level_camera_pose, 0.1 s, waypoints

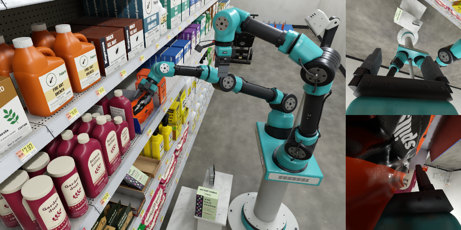R -183 619 1116, -53 64 -55, 85 42 -32, 55. L 194 377 927, 0 100 0, 4 0 100, 94. Camera 1212, -1 54 84, 100 1 0
R454655529447564445585542468055 L549594482500600500504500600094

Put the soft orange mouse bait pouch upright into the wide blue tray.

R455651529447564444585542468055
